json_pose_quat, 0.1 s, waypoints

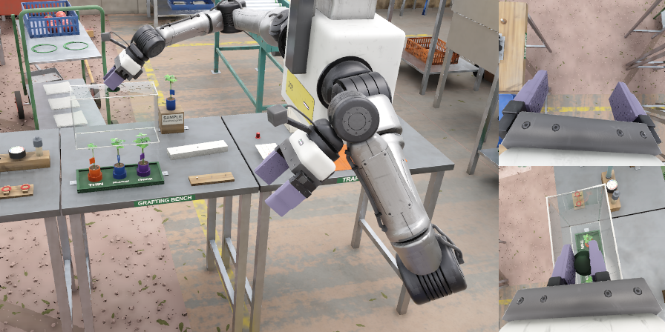R 540 -438 351, 71 3 -70, 3 -100 0, 23. L 301 482 528, 70 -1 -71, -9 -99 -7, 94. Camera 547 1211 1020, -23 -83 -51, -97 24 5
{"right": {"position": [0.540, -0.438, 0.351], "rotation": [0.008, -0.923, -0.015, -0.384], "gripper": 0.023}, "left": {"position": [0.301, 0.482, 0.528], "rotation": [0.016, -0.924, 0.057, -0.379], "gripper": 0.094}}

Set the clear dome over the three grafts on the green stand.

{"right": {"position": [0.540, -0.436, 0.300], "rotation": [-0.006, -0.924, 0.012, -0.382], "gripper": 0.017}, "left": {"position": [0.301, 0.482, 0.527]}}
